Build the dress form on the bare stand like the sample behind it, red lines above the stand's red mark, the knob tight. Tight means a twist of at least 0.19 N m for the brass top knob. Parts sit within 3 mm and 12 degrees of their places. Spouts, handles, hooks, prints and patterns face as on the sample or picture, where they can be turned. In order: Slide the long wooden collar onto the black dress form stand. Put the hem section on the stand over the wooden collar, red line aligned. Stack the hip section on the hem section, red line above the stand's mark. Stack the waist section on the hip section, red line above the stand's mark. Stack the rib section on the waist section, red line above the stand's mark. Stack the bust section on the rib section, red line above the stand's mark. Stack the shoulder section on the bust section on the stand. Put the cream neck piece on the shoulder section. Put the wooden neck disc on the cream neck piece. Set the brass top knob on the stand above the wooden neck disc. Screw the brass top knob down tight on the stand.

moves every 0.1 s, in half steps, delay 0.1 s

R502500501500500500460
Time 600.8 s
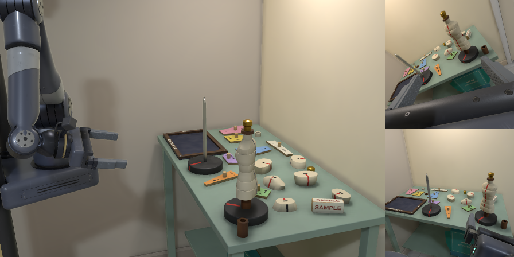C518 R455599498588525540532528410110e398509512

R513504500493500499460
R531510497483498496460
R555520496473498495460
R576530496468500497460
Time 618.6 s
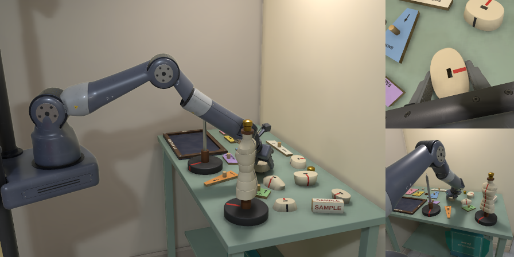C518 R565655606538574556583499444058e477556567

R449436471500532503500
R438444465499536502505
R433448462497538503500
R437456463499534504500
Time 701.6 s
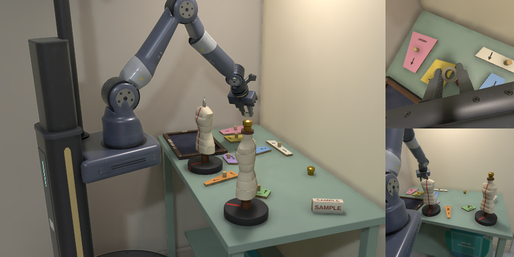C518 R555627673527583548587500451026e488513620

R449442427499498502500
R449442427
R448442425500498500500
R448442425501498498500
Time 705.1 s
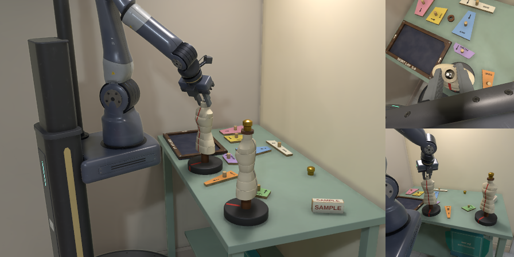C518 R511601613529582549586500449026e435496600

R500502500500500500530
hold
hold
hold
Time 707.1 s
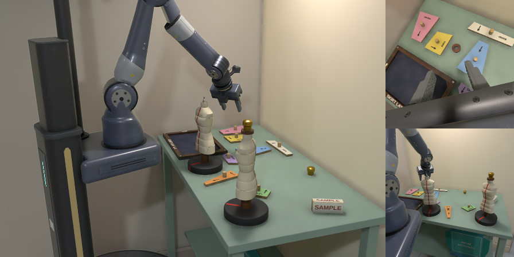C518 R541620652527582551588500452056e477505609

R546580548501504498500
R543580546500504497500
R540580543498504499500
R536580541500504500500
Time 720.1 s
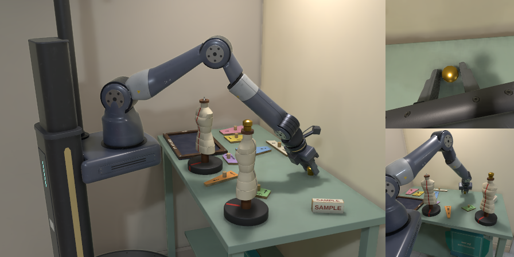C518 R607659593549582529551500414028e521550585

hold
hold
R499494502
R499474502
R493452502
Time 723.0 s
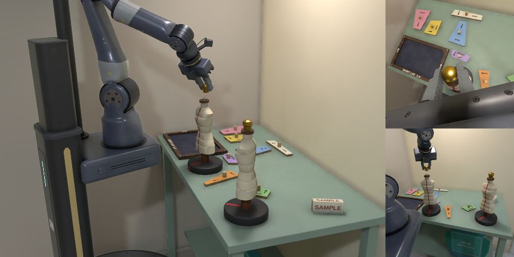C518 R511587613536582545579499439026e419498603

hold
hold
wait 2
R501500498
R503500497
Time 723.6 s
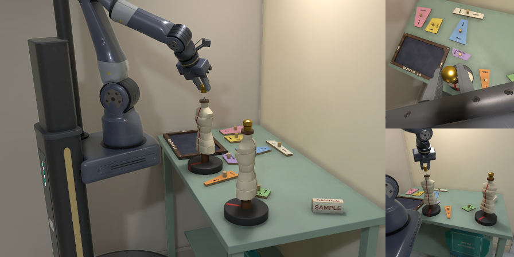C518 R511587613535582545580499439026e419498603

hold
hold
hold
R500510500
R500518500
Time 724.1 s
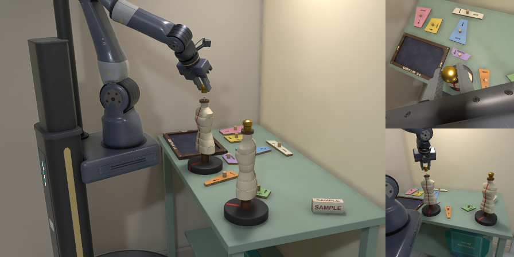C518 R511587613535582545580499439026e420498603

R502520501
R500520500
R501518498
R500516497
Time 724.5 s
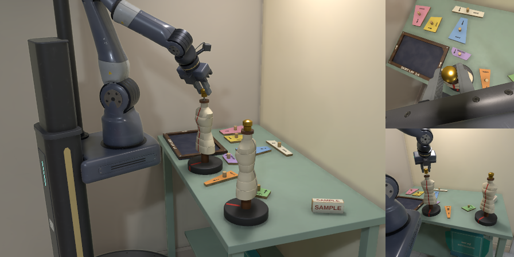C518 R511591613536582546580499439026e423497602

hold
hold
R500516500497500503500
hold
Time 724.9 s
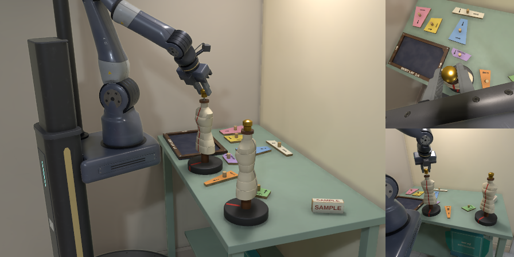C518 R511591613536581546579499439026e423497603

hold
R500512500
R502494501
R503492503
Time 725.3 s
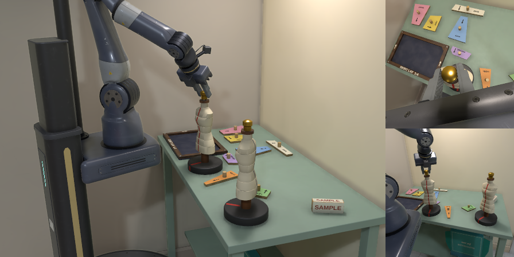C518 R511593612535582545579500439026e423497602

hold
R504492501
hold
hold
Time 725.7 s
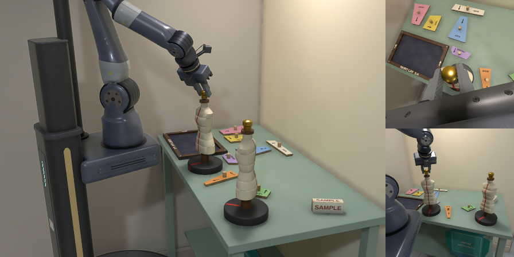C518 R511592613535582545579500439026e423497602

R502500501
R500502500
R500504500
R503506500
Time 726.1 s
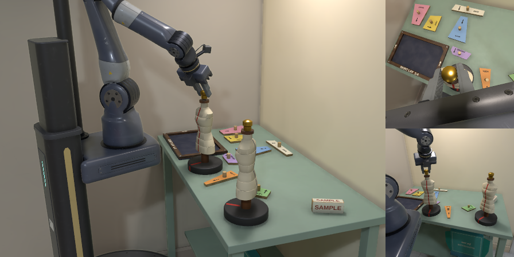C518 R511592612535582545580499439026e423497602

hold
hold
R502502501500500500516
hold
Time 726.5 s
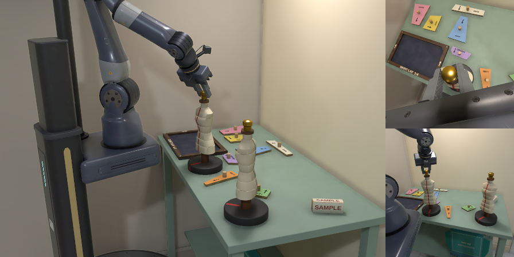C518 R511593613535582545580499439031e424497602

hold
hold
R500500500499500502500
R498502499494498511500
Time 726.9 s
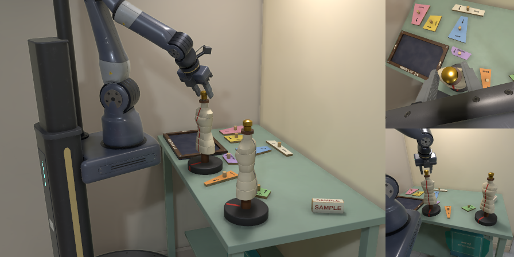C518 R511593613535582545580500439042e424497602

R497504497488496521500
R497504497484496526500
R497502497480496525500
R497502497475496524500
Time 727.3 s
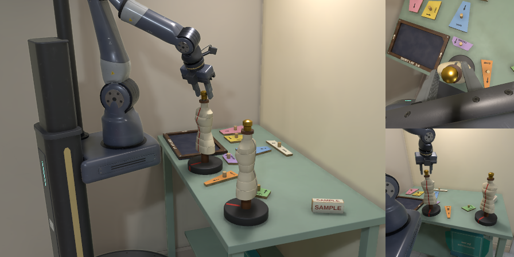C518 R511594612519592536581506441042e429496600

R498500496472498524500
R498502496471500520500
R498502496469500516500
R498500496469502513500
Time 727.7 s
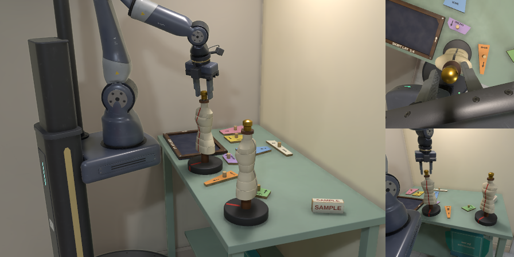C518 R510594611505599515580505441042e434496598

R501500496468496510500
R500500497481460505500
R500500500494422501500
R498500499500404500500
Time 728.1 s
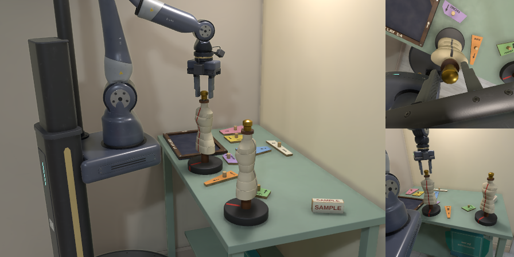C518 R510594611500600500594500466042e438496598

R498500499500400500500
R500500500500400500500
R500500500500400500500
R501500498502400501500
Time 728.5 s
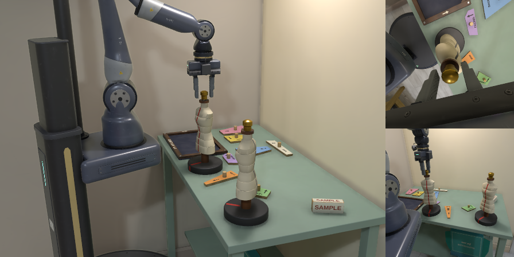C518 R510594611500600499592500538042e437496598

R501500498502400501500
R500500500500400500500
R500500500500400500500
R500500500500398500500
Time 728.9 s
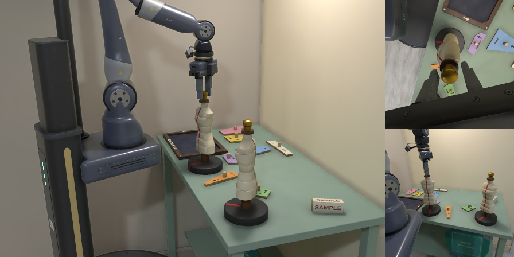C518 R510594611500600500541500591042e438496598

R500500500500402500500
R500500500500400500500
R500500500500406500500
R501500498500442500500
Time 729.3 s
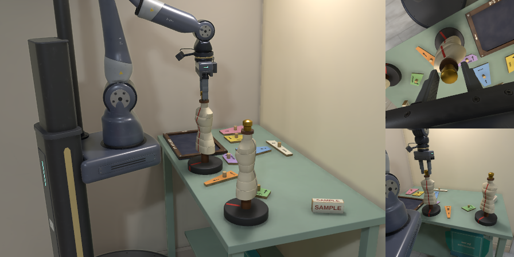C518 R510594611500600500470500595042e438496598

R498498499500480500500
hold
R500500500500500500500
R501500498500500500482
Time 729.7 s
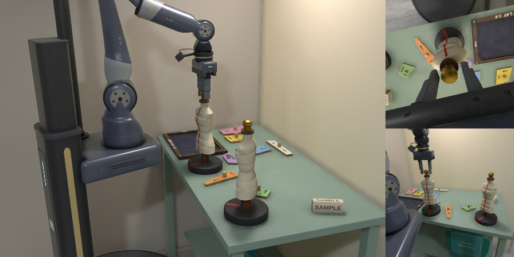C518 R510594611500600500462500592042e438496598

R501500498
R503500497500508500500
R503500497500544500500
R503500500500582500500
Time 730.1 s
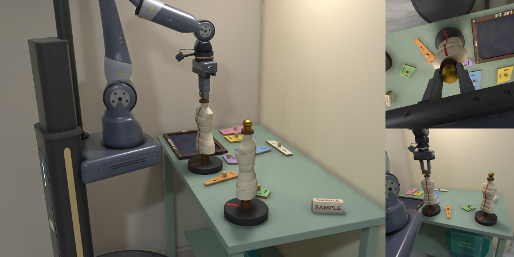C518 R510594610500600500474500596027e438496598

R503500500500604500500
R501500498500608500496
R503500500500606500500
R503500500500608500500
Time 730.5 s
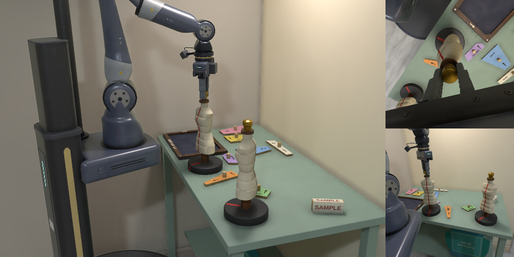C518 R510594610499600500548501588027e438496599

R503500500500608500500
R503500500498606499500
R503500500498608499500
R503500500500608500500
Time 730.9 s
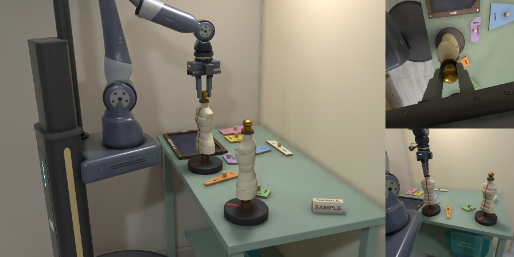C518 R510594610500600500596500527027e438496598

R503500500500608500500
R503500500500606500500
R503500500500606500500
R503500500500608500500
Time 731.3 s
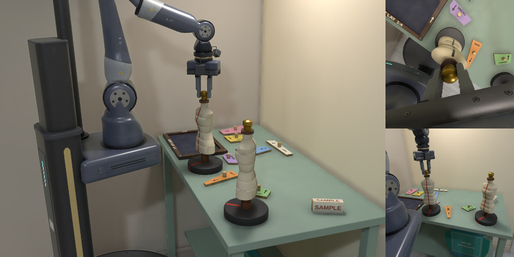C518 R510594610500600500587500451027e438496598

R503500500500608500500
R503500500500602500500
R504500498500564500500
R504500498500524500500
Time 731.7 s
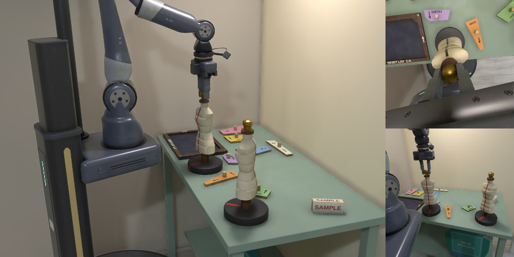C518 R510594610500600500539500408027e438496598

hold
hold
R503500500500500500510
R503500500500500500509
hold
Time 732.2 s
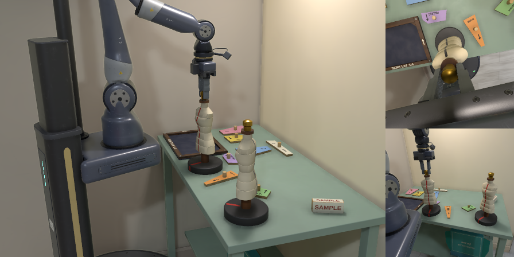C518 R510594610500600500537500407032e438496599

hold
R500500500500494500500
R500500500500456500500
R501500498500414500500
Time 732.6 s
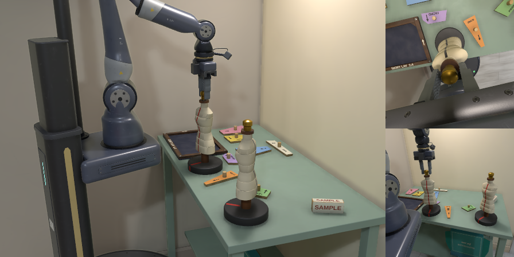C518 R511594610500600500542500409036e438496599

R501500498500392500500
R500500500501390498500
R500500500501390498500
R498498499500390500500
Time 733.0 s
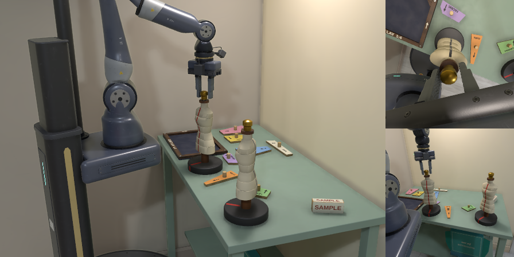C518 R511594610500600500594500465036e438496599

R498498499500390500500
R500500500500390500500
R500500500500390500500
R501500498500388500500
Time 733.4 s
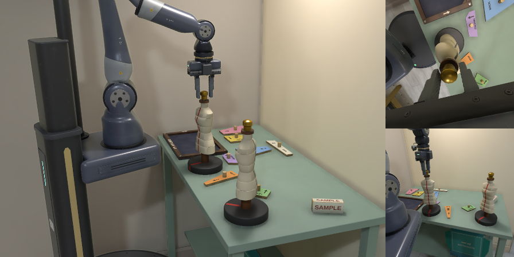C518 R511594610500600500589500545036e438496598

R501500498500390500500
R500500500500390500500
R500500500500390500500
R500500500500390500500
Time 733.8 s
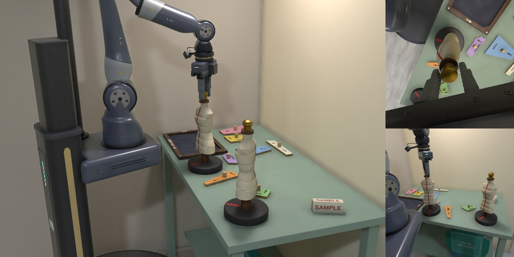C518 R511594610500600500527500596036e438496599

R500500500500390500500
R500500500500390500500
R498500499500390500500
R500500497500390500500
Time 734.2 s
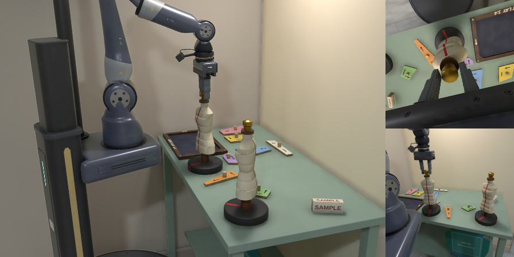C518 R511594610500600500448500586036e438496599

R501498498500390500500
R500498500500390500500
R500500500500390500500
R500500500500390500500
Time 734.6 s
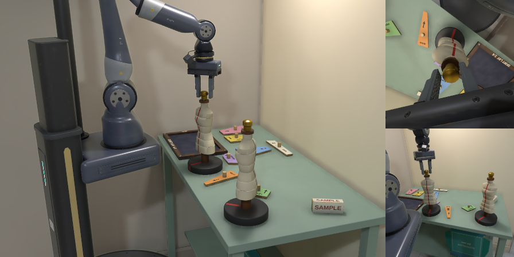C518 R511594610500600500402500521036e438496599

R500500500500388500500
R500500500500390500500
R500500500501390498500
R501500498501390498500
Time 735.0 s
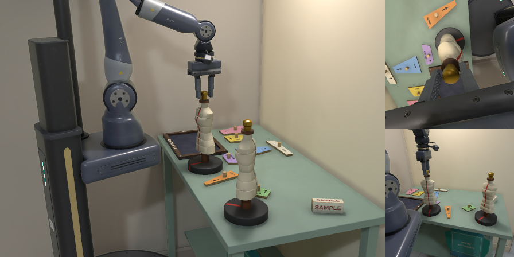C518 R511594610499600500418499442036e438496599

R500500497500390500500
R500500500500398500500
R500500500500434500500
R500500500500476500500
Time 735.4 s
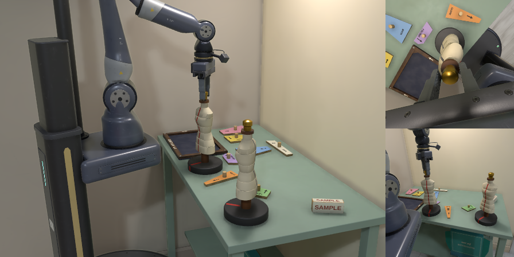C518 R511594610500600500481500402036e438496599

hold
hold
R500498500500500500488
hold
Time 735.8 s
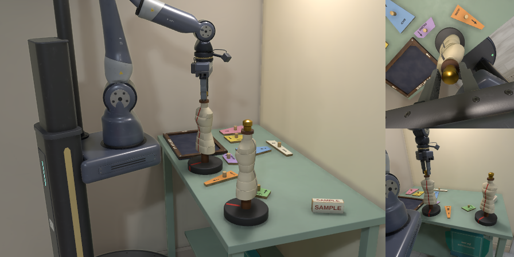C518 R511594610500600500485500401032e438496599

R498500499
hold
R497500500500508500500
R497500500500546500496
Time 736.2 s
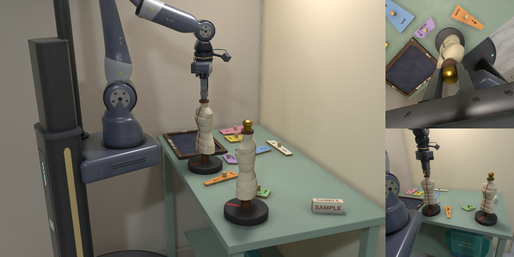C518 R511594610500600500483500401027e438496598

R499500502500588500500
R499500502500608500500
R499500502500612500500
R499500502500610500500
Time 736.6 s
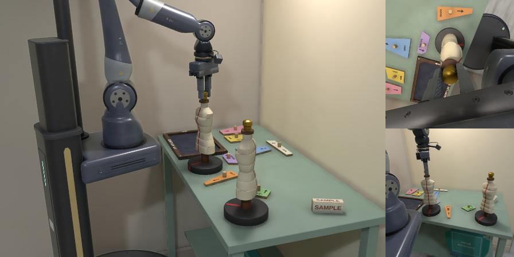C518 R510594610500600499423500437027e438496598

R499500502500612500500
R500500503500612500500
R500500503500612500500
R500500503500612500500
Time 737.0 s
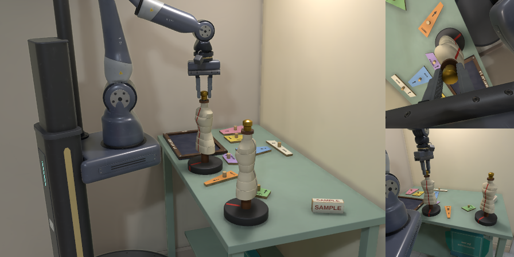C518 R510594610500600499401500513027e438496598

R503500503500612500500
R503500503501612498500
R503500503501612498500
R503500503501612498500
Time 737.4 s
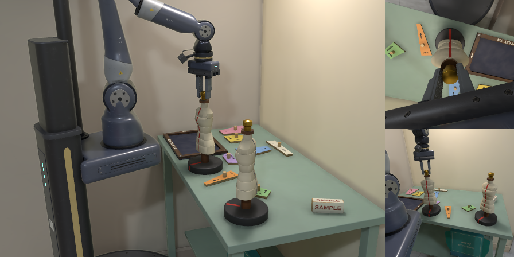C518 R510594610499600499442500582027e438496598

R504500501501612498500
R504500501501612498500
R504500501500614500500
R506500499500612500500
